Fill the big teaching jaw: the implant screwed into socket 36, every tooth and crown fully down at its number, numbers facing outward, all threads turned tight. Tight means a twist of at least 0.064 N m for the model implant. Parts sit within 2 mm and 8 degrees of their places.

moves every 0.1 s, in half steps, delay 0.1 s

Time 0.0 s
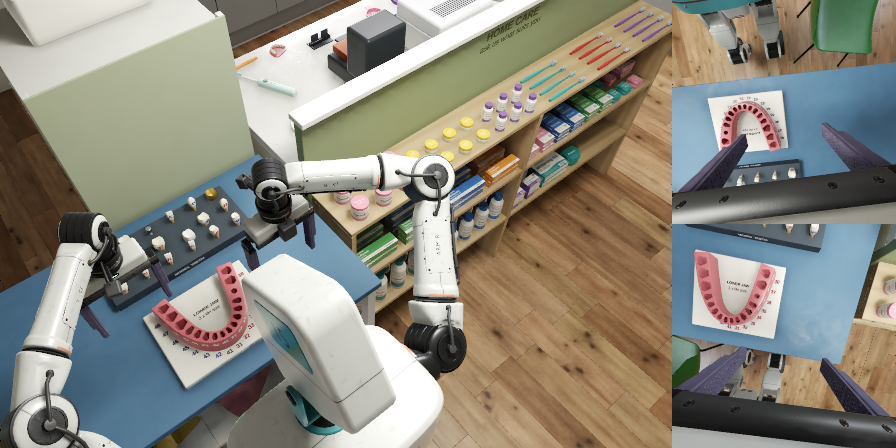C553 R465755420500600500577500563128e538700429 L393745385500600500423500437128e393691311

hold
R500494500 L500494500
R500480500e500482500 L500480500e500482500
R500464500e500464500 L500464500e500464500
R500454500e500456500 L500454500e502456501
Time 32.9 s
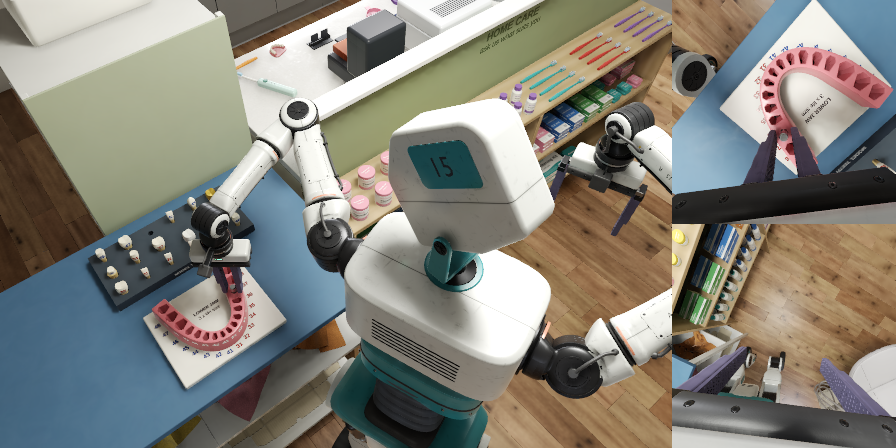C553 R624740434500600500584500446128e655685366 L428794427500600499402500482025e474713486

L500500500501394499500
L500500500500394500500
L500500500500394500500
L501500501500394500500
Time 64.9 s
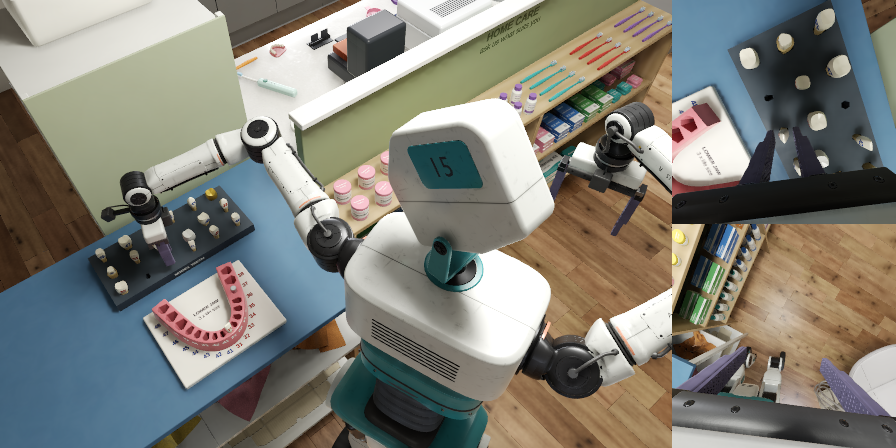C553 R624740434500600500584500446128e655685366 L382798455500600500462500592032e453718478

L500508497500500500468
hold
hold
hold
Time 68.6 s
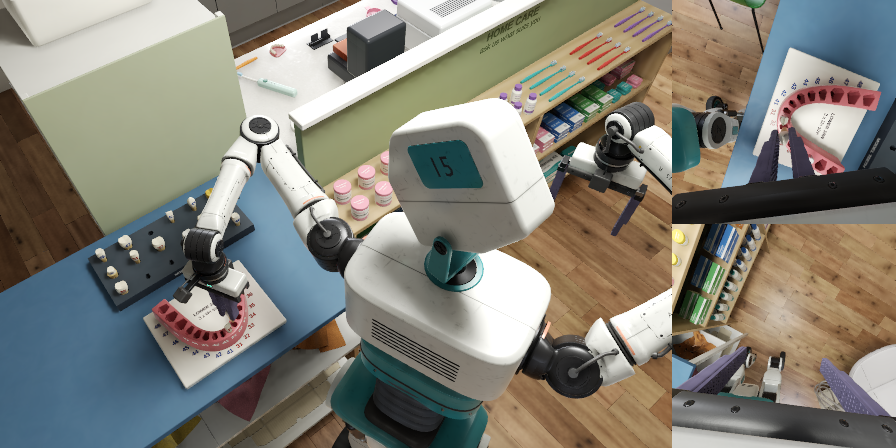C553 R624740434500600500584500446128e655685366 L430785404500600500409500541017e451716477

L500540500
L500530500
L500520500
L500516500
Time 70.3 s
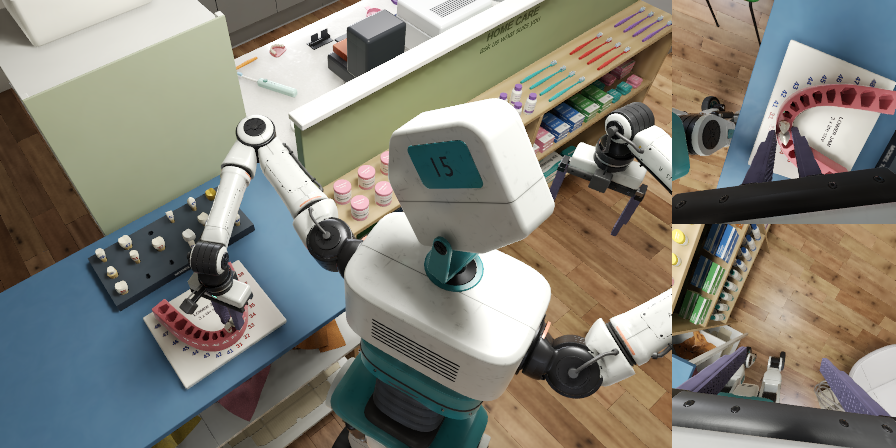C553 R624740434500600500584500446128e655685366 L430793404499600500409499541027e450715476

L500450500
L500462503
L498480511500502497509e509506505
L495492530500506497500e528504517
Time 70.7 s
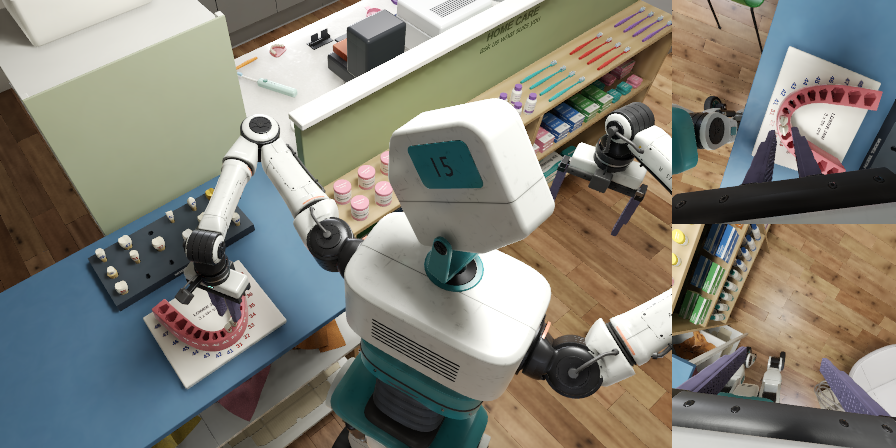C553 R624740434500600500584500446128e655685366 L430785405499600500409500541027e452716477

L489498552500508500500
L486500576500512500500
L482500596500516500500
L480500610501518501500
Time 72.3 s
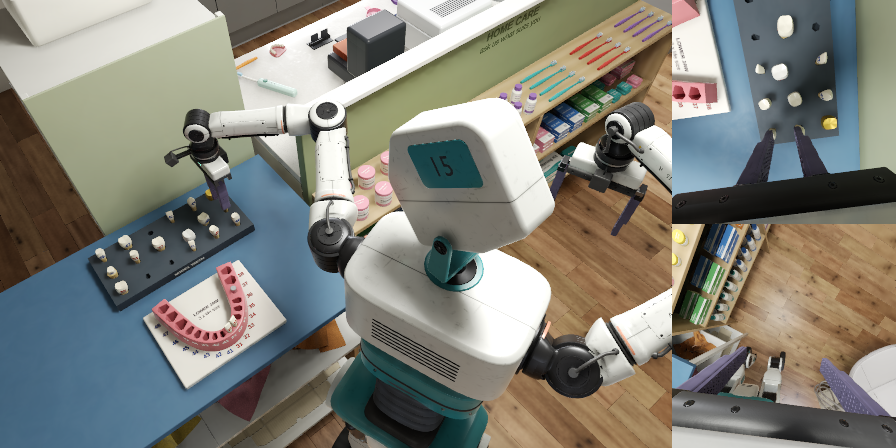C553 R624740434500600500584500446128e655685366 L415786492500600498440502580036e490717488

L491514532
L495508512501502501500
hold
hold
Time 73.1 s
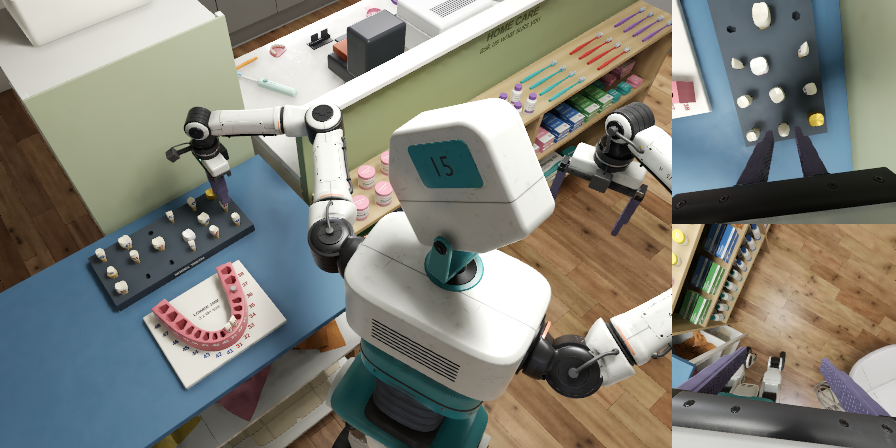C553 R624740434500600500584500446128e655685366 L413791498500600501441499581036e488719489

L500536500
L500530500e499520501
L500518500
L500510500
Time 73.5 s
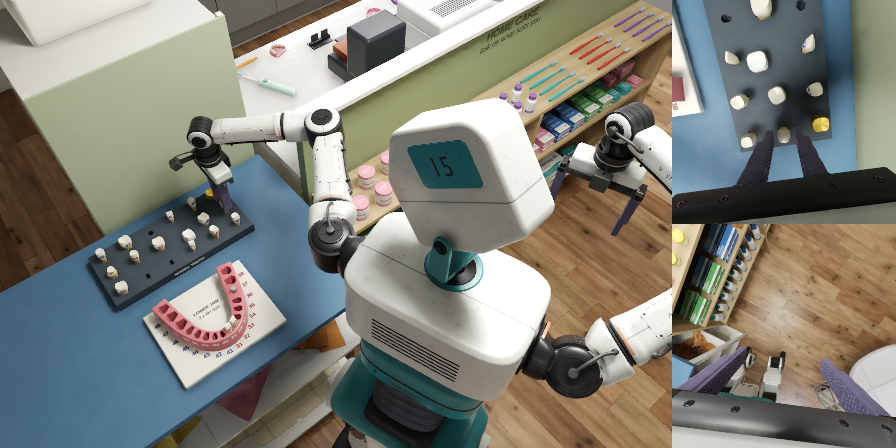C553 R624740434500600500584500446128e655685366 L413797498500600501440499580036e487722489

L500506500500500500464
L500504500
hold
hold
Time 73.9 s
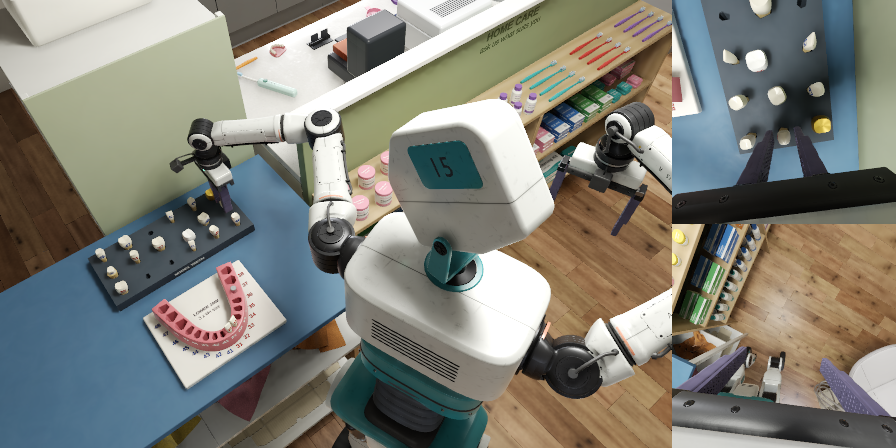C553 R624740434500600500584500446128e655685366 L413798498500600501440499580034e487723489

hold
hold
L500498500
L500486500
L500470500
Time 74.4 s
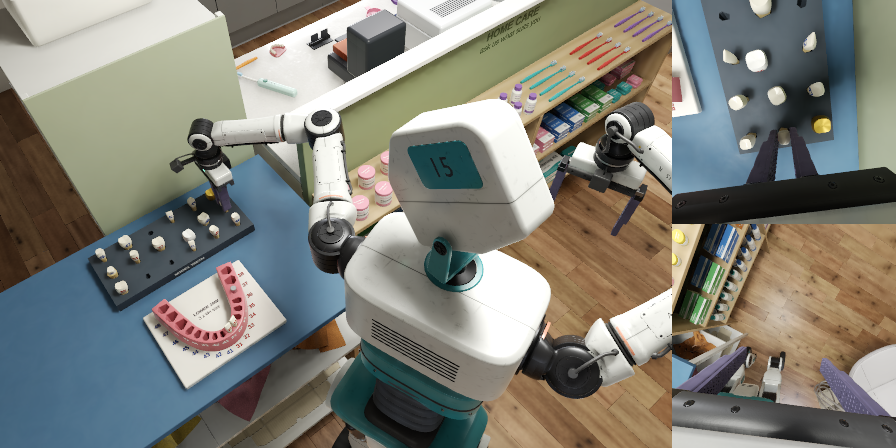C553 R624740434500600500584500446128e655685366 L413798498500600501440499580021e487723489

L500444500
L500424497
L502416489499498499500
L506422476499494499500
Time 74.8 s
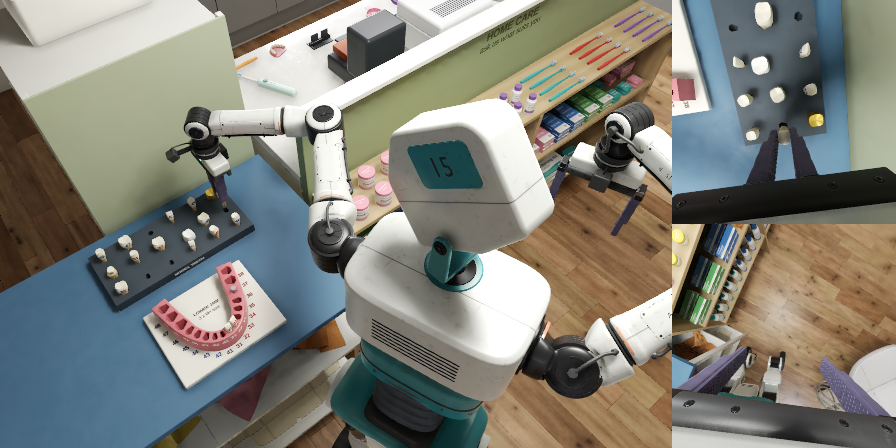C553 R624740434500600500584500446128e655685366 L413785498500600501440499580021e488716488

L511444451500486500500
L515468428500480500500
L520486405500476500500
L522496388499472499500
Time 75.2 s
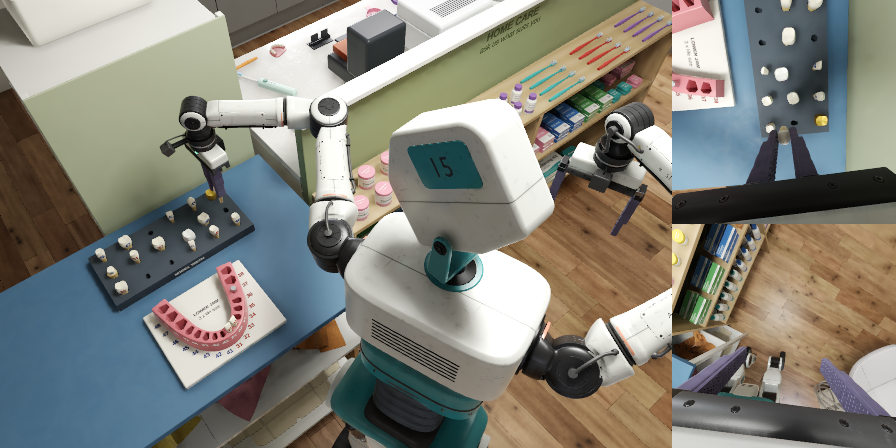C553 R624740434500600500584500446128e655685366 L416774485499600501431498573021e491712487

L525500381499468499500
L525502378499468499500
L525502378497468497500
L525502378496468499500
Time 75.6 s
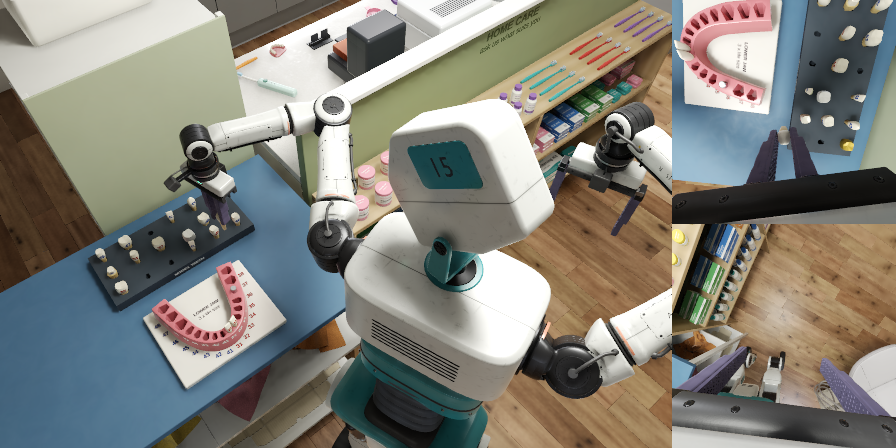C553 R624740434500600500584500446128e655685366 L421774460499600502416498555021e490711487

L524500377497468500500e453506499
L524500377499468499500
L524502380499468499500
L524502382497468500500
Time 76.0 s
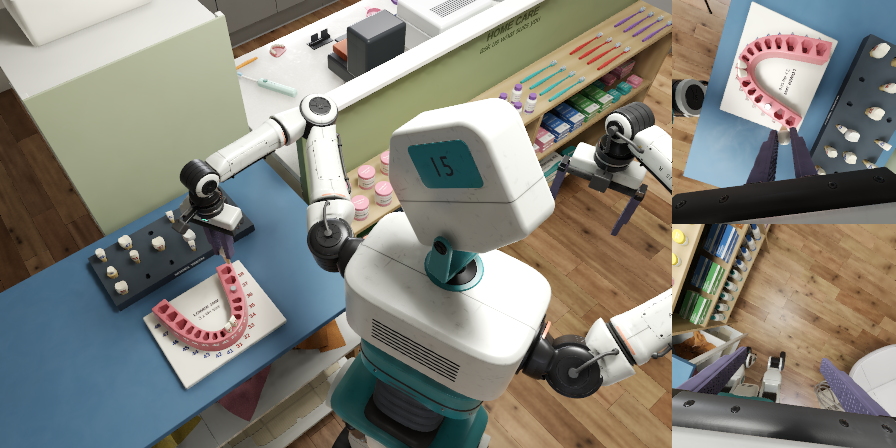C553 R624740434500600500584500446128e655685366 L426774437499600502407499536021e481711487

L522504394496472499500
L516510413497478497500
L511512440499486499500
L506510463497492500500
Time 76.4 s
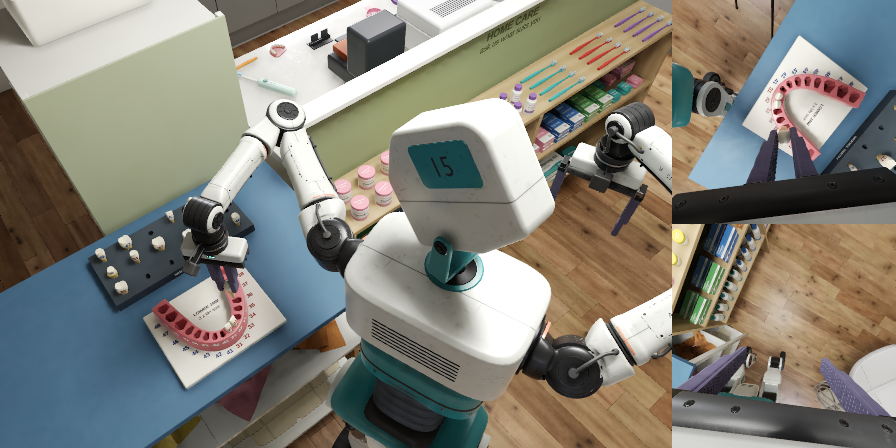C553 R624740434500600500584500446128e655685366 L431775413500600501401500514021e460711480

L505506483497496500500
hold
hold
hold
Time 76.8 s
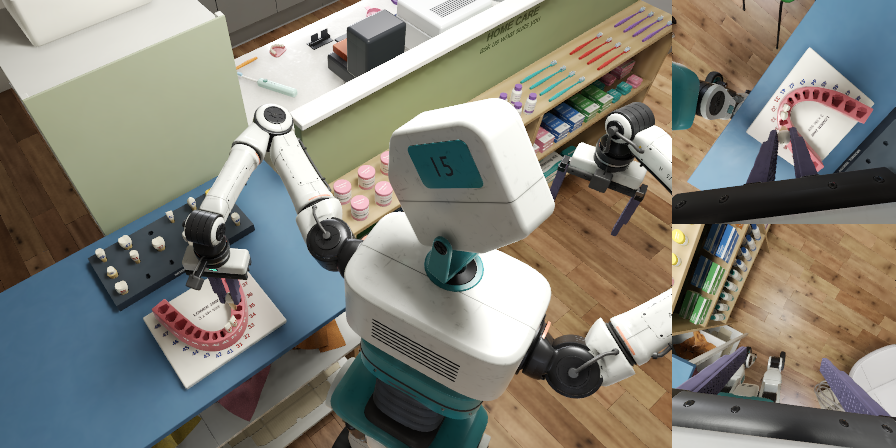C553 R624740434500600500584500446128e655685366 L432776410500600500401500512021e459711480

L499518499
L499536499
L500550500
L500554500500498500500
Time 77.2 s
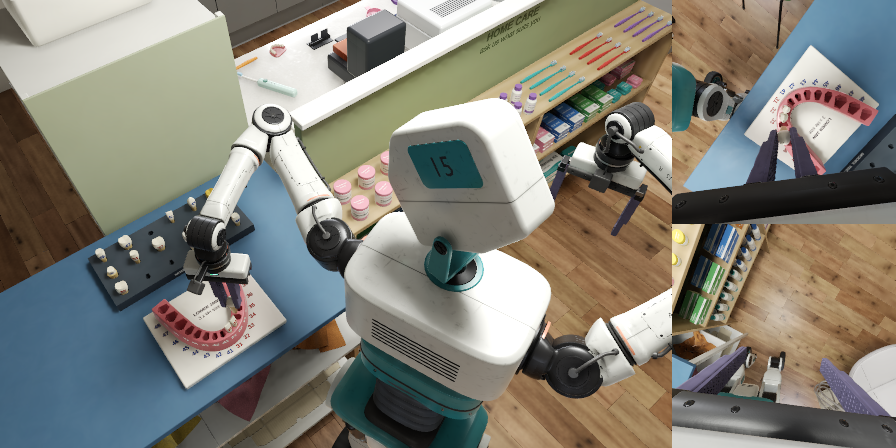C553 R624740434500600500584500446128e655685366 L431782409500600500401500512021e458711480

L500548500
L500538500
L500528500
L500520500
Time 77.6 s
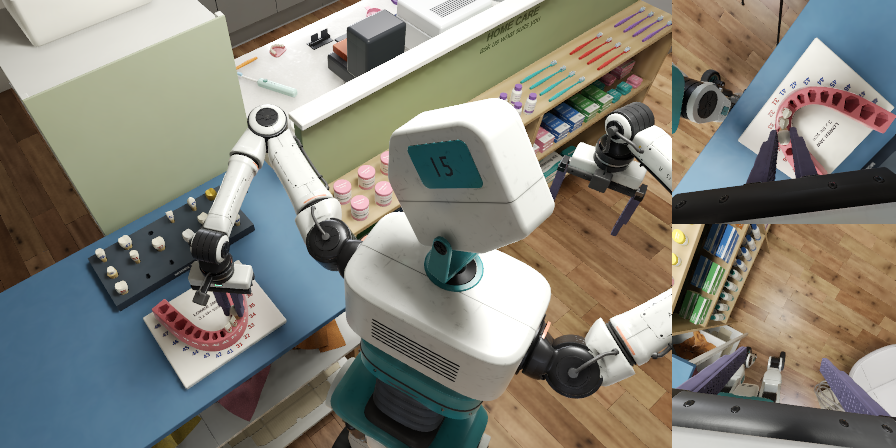C553 R624740434500600500584500446128e655685366 L431792409500600500401500511021e457711479

L500514500
L500510500
L500508500
L500506500
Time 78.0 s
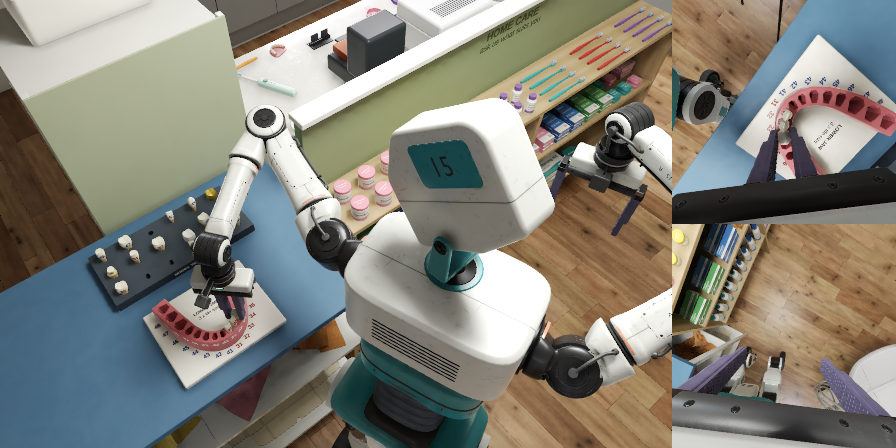C553 R624740434500600500584500446128e655685366 L431794409500600500401500511021e456711478

hold
hold
L500502500500500500510
hold
hold
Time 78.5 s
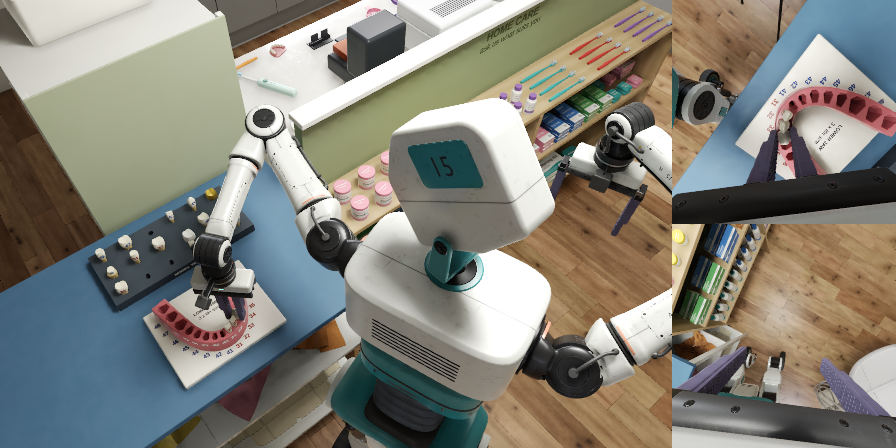C553 R624740434500600500584500446128e655685366 L432795409500600500401500511031e456711478

hold
L500492500
L500480500
L500464500
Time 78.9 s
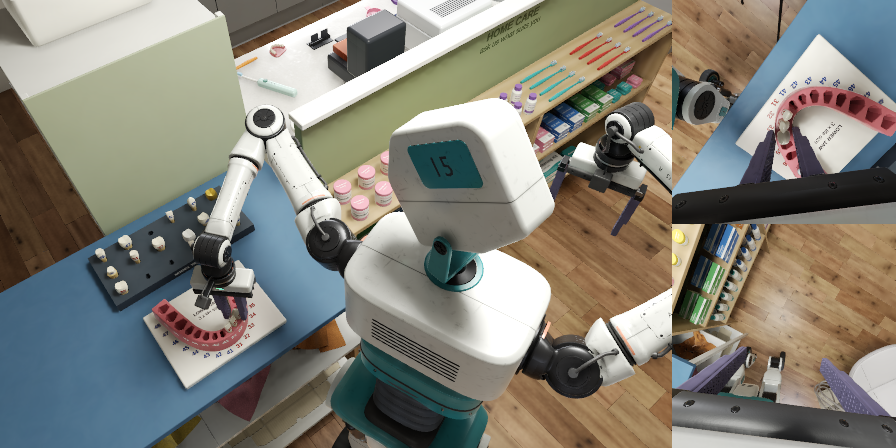C553 R624740434500600500584500446128e655685366 L431793409500600500401500511031e457710479

L500452500
L497454503500502500500
L493472505500504500500
L481490512501508499506
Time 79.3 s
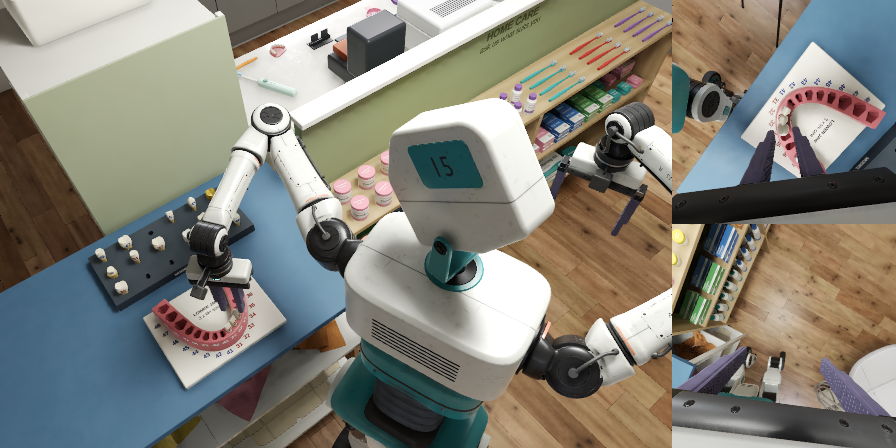C553 R624740434500600500584500446128e655685366 L431784410500600500401500512031e459710480

L460498524501514499500
L439500539500524500500
L420500554500532500500
L407500562500538500500
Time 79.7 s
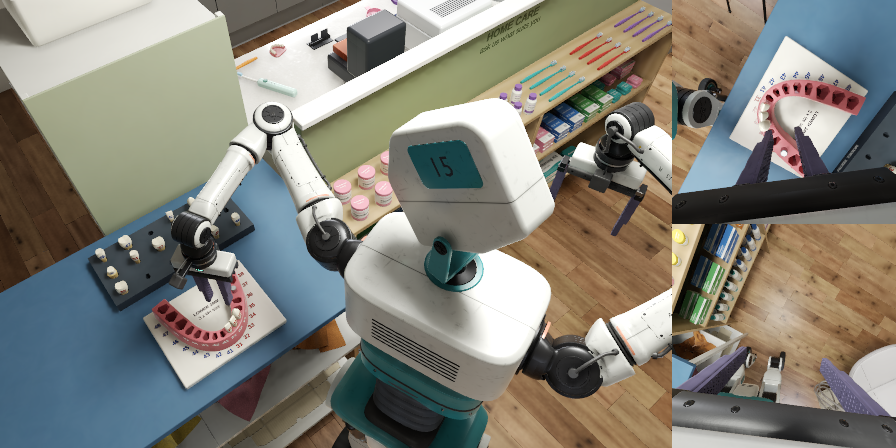C553 R624740434500600500584500446128e655685366 L418784418501600500404501529037e460710480

L399500566501542501500
L396500566501542501500
L395502567501540501500
L395502567500540503500e462516482
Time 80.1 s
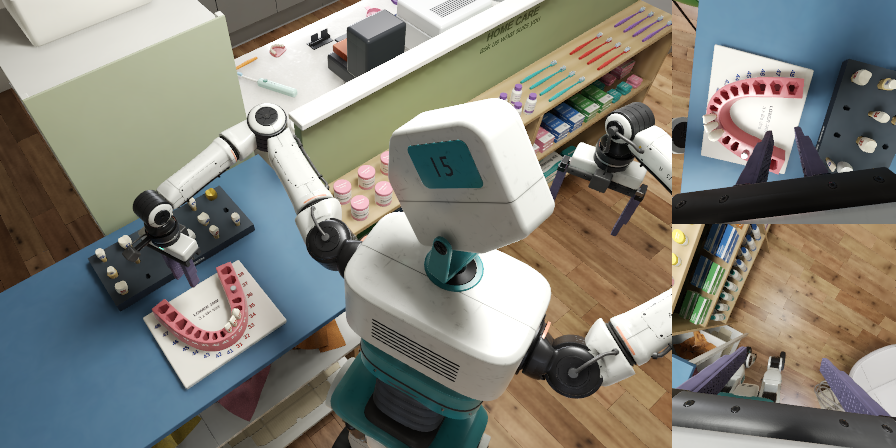C553 R624740434500600500584500446128e655685366 L399784430502600500416501554037e457710479

L396500566502542504500
L396500566503542503500
L396500566501542501500
L403506561500538503500
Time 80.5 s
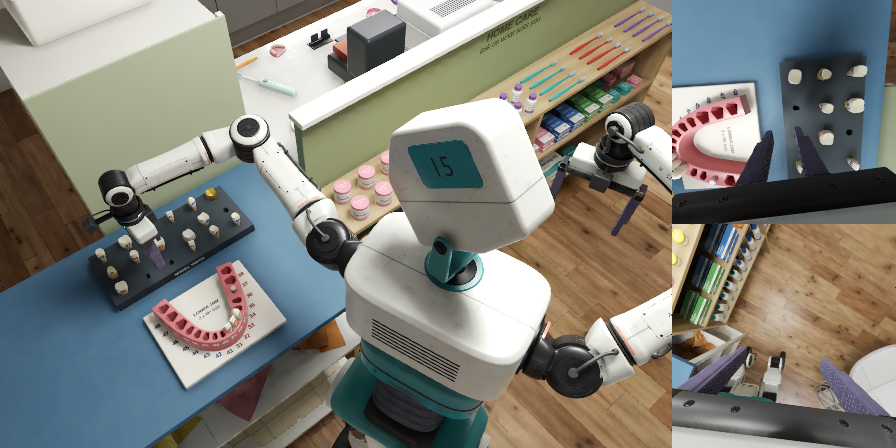C553 R624740434500600500584500446128e655685366 L374784447502600499440501580037e444714471

L417516552503532503500
L437522538503524503500
L459520525503516503500
L477514514503508503500
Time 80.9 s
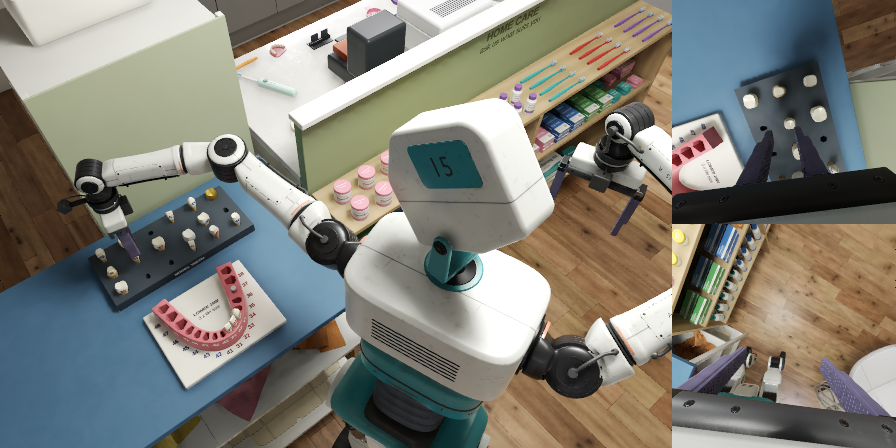C553 R624740434500600500584500446128e655685366 L360788456501600500456501590037e434719463

hold
hold
hold
L499512501499506501500
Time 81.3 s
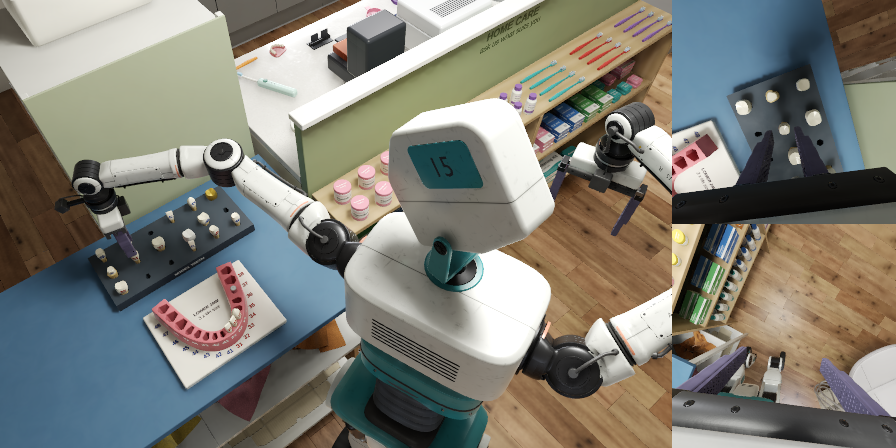C553 R624740434500600500584500446128e655685366 L359789456501600501457500590037e434720462

L499526501499508501500
L499536501499506501500
L500540500
L501532499
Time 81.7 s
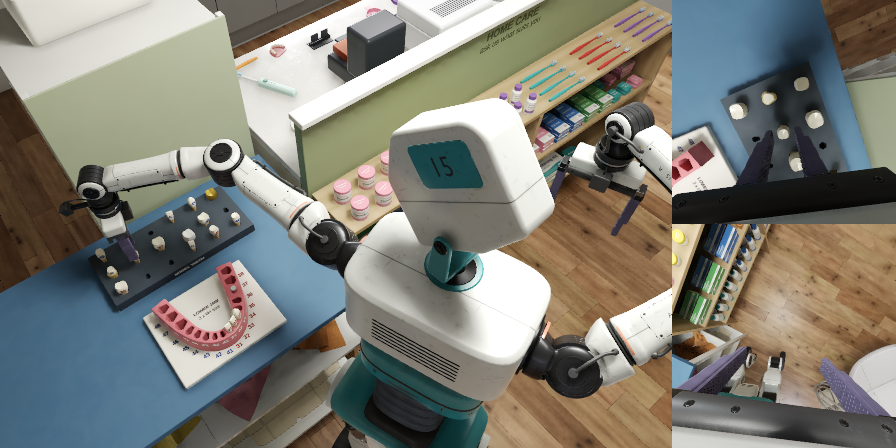C553 R624740434500600500584500446128e655685366 L359796457500600500461500592037e434720463

L501520499
L500512500
L500508500500500500463
hold
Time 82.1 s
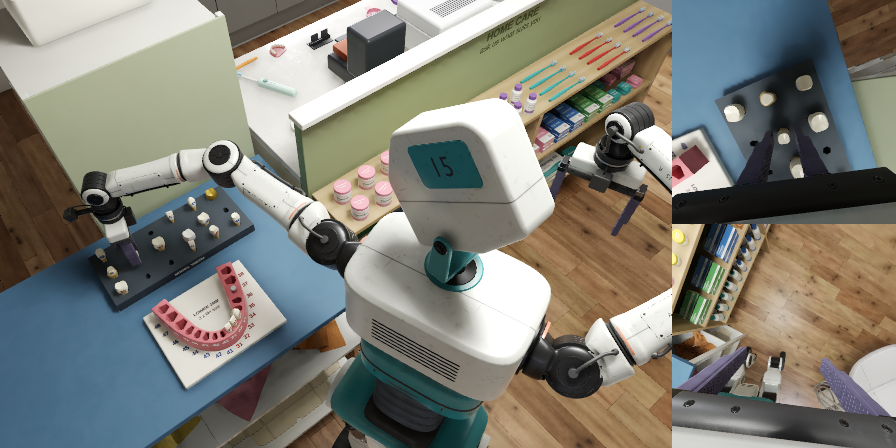C553 R624740434500600500584500446128e655685366 L359799457500600500461500592037e434721462

hold
hold
L500498500
L500488500
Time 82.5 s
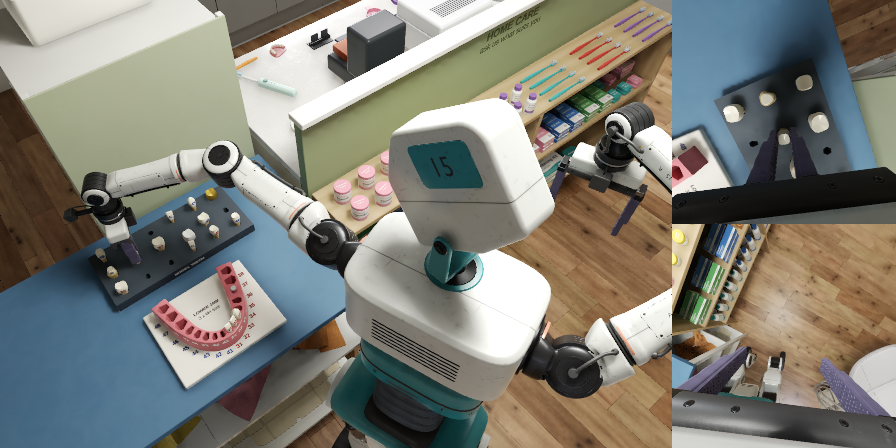C553 R624740434500600500584500446128e655685366 L359799457500600500461500592021e434721462

L500474500
L500448500
L500428500
L507420498500496500500
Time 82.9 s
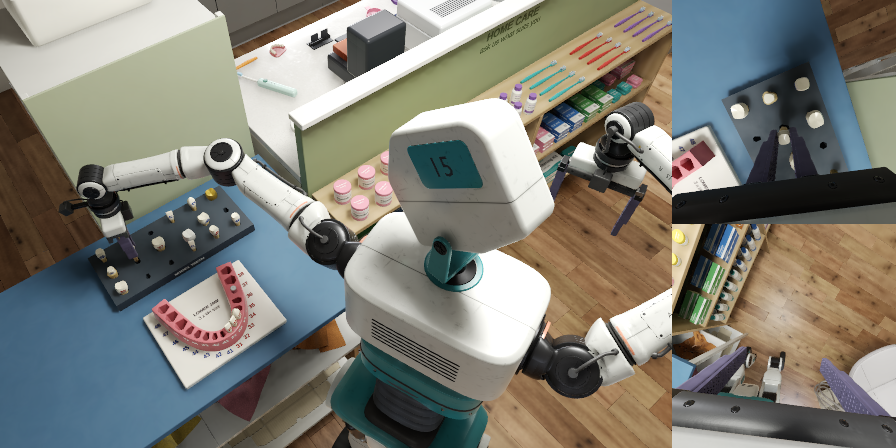C553 R624740434500600500584500446128e655685366 L359789456499600500461500592021e434719463

L518422492500490500500
L534438480500482500500
L553460470501474499500
L575482457500462497500
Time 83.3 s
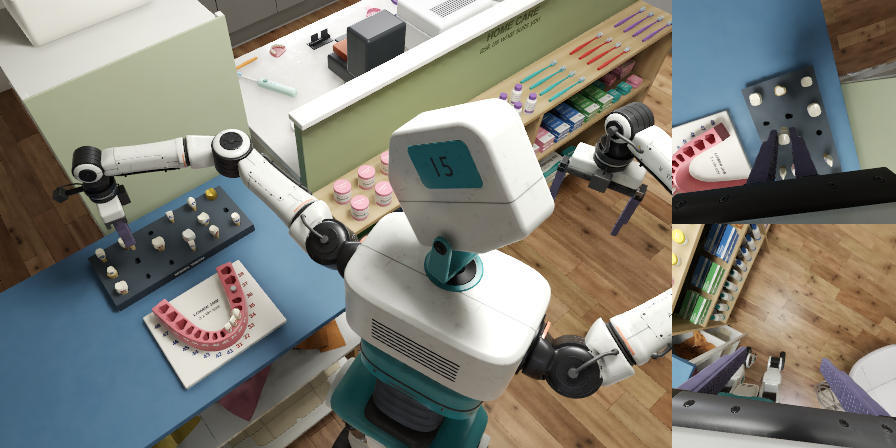C553 R624740434500600500584500446128e655685366 L366775452499600501449499586020e440715468

L592496448499454499500
L600500442499450499500
L604502440497448497500e555496535
L604502440498448496500e547502528
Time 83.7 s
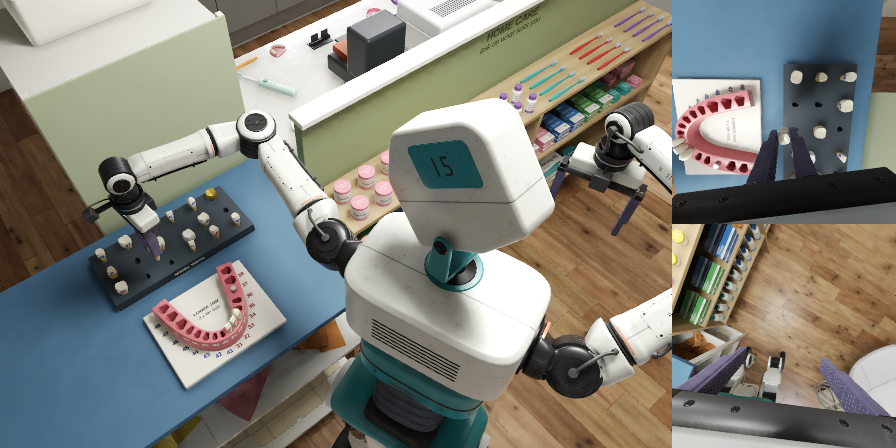C553 R624740434500600500584500446128e655685366 L387775441498600501422498562020e454711477

L604502440498448496500
L604502440498448496500
L603500439498448496500
L601500440498448496500
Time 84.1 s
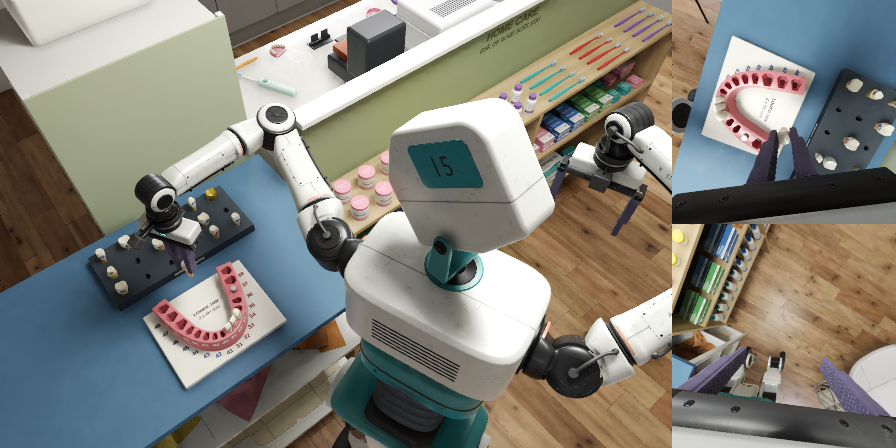C553 R624740434500600500584500446128e655685366 L409775428499600500404499528020e462712481

L599502443497450497500
L586504451499456499500
L570506458500464497500
L548508470498476496500
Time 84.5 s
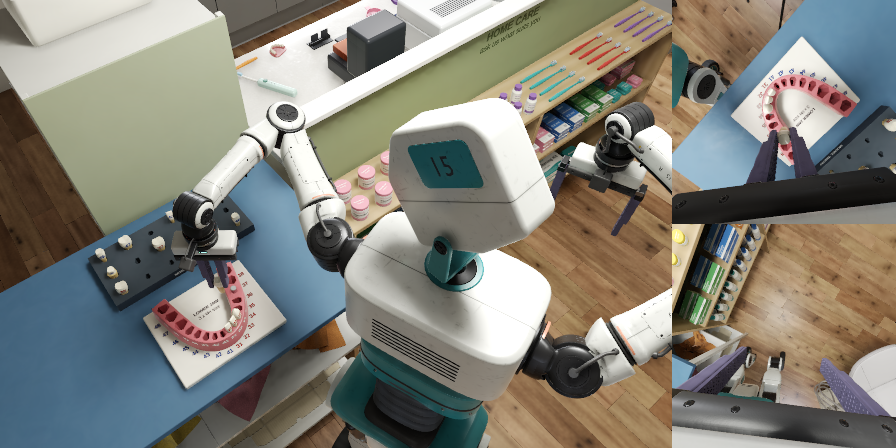C553 R624740434500600500584500446128e655685366 L426775419499600500400499498020e465712483

L529508483497484497500
L514504491
hold
hold
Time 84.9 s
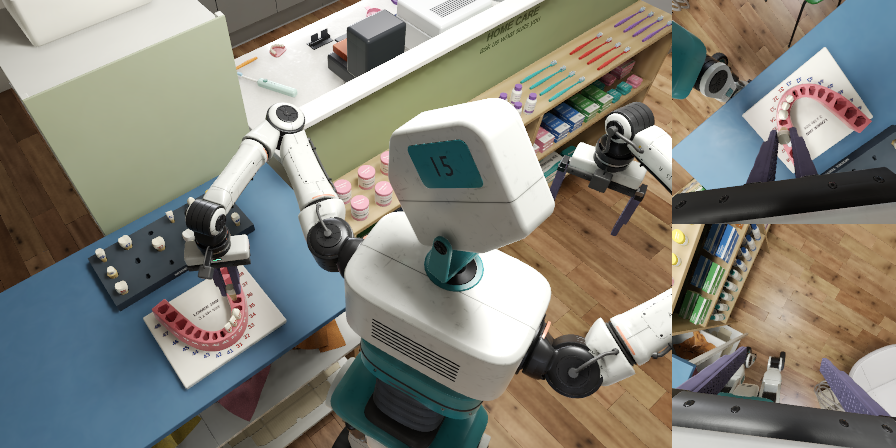C553 R624740434500600500584500446128e655685366 L432776415500600499401500488020e465713483

hold
L501518501503500500500
L501536501
L500550500
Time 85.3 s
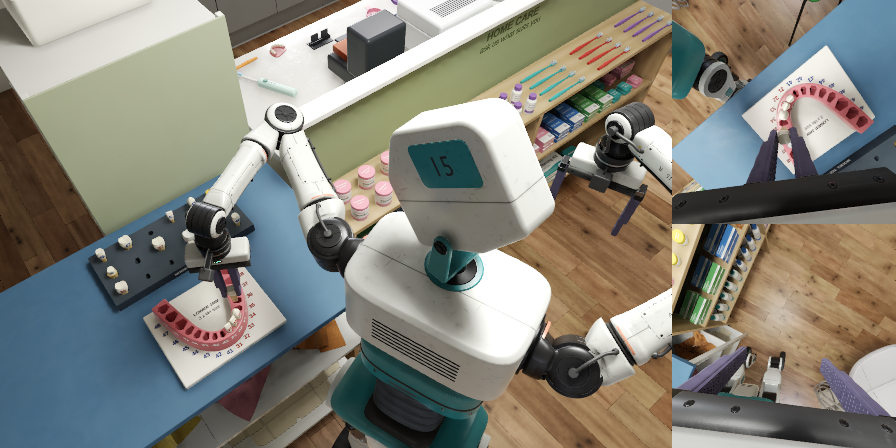C553 R624740434500600500584500446128e655685366 L432779415500600500401500488020e464713483

L500554500
L500550500
L500540500
L500528500
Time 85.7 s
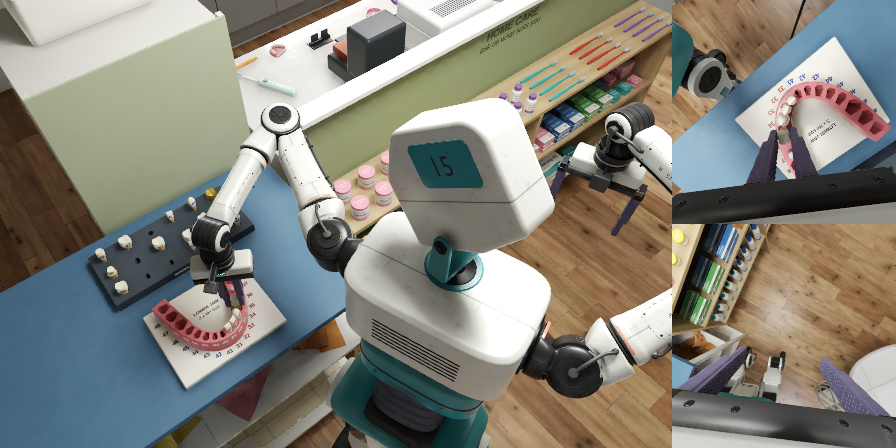C553 R624740434500600500584500446128e655685366 L432791415500600500401500488020e463713482

L500520500
L500514500
L500510500
L500508500
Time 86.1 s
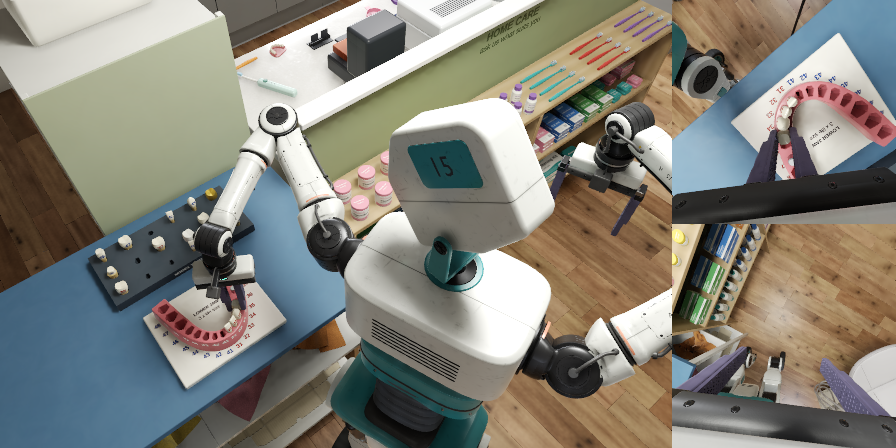C553 R624740434500600500584500446128e655685366 L432794415500600500401500488020e463713482

L500506500
hold
hold
L500500500
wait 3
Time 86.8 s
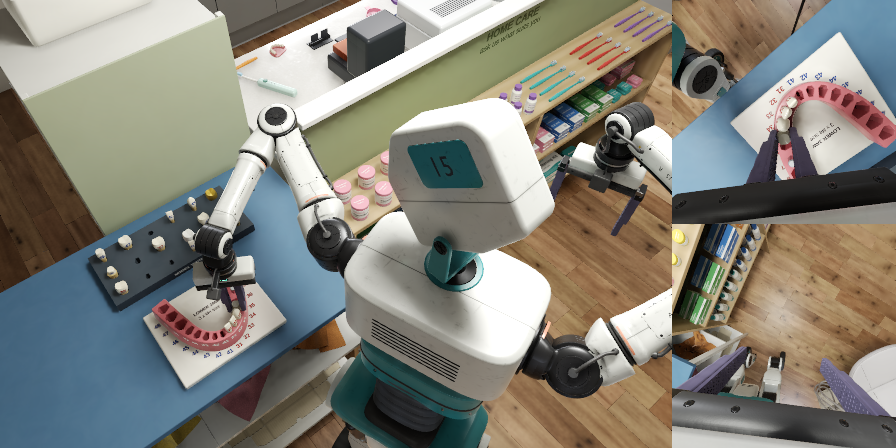C553 R624740434500600500584500446128e655685366 L432795415500600500401500488020e462713482

L500500500500500500511
hold
hold
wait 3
L500496500
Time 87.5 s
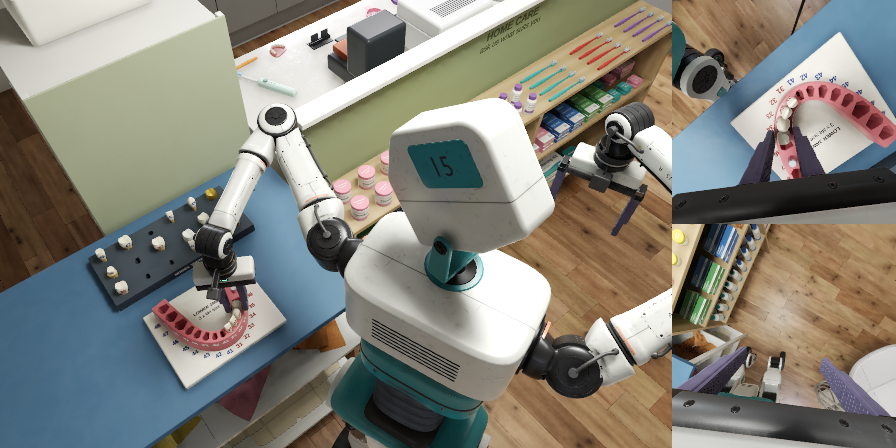C553 R624740434500600500584500446128e655685366 L432795415500600500401500488031e462713482

L500488500
L501474501
L501456501
L500452500
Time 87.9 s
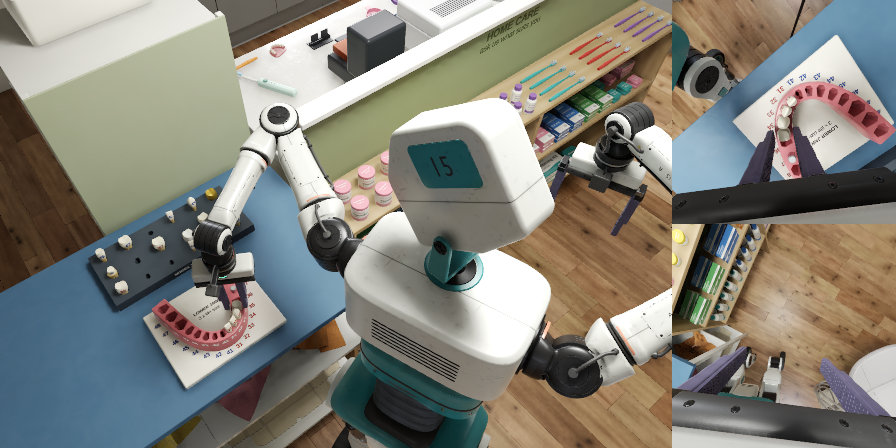C553 R624740434500600500584500446128e655685366 L432791415500600500401500488031e463713482

L497466503
L495482512500504500507
L489494528500510500500
L483500546501516499500
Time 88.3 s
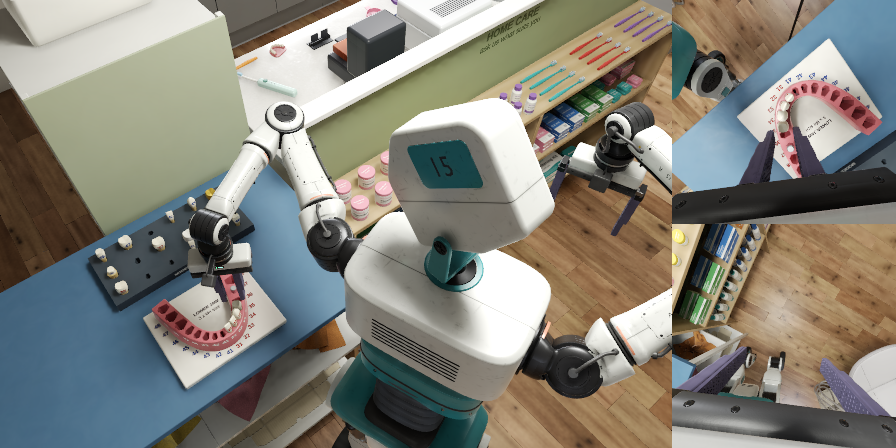C553 R624740434500600500584500446128e655685366 L430784418500600500400500492031e467712484

L474500568500522500500
L467500588500528500500
L464500601500532500500
L460500606500534500500
